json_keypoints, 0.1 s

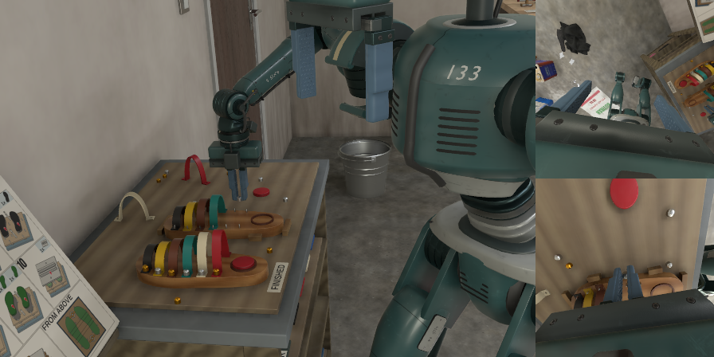R 207 -497 60, 0 0 -100, -76 65 0, 10. L 390 146 444, 0 0 -100, 0 -100 0, 110. Base. Camera 745 638 605, -44 -81 -38, -86 50 -7
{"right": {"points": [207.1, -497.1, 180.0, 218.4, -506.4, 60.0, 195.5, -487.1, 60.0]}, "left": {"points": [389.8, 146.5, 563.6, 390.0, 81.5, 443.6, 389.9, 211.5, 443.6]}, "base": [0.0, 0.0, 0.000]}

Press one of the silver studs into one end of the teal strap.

{"right": {"points": [237.0, -497.1, 188.6, 244.5, -503.2, 68.5, 229.0, -490.0, 68.6]}, "left": {"points": [390.3, 146.6, 563.3, 390.4, 81.5, 443.3, 390.3, 211.5, 443.3]}, "base": [-0.1, 0.1, 0.000]}
